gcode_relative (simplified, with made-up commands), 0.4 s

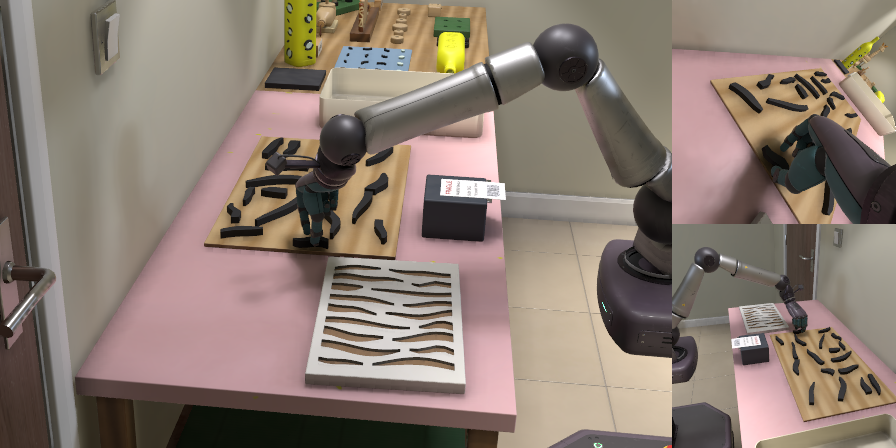R 654 46 32, 0 0 -100, 45 -89 0, 14, tips 15 26 124, 15 67 125, 6 44 74, -10 40 66, -21 39 59. Base. Camera 428 1575 774, 11 -90 -42, -99 -13 2

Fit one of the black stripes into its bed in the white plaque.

G91 G1 X0.8 Y-0.2 Z-8.4 A0.0 B0.0 C0.0 S14.2
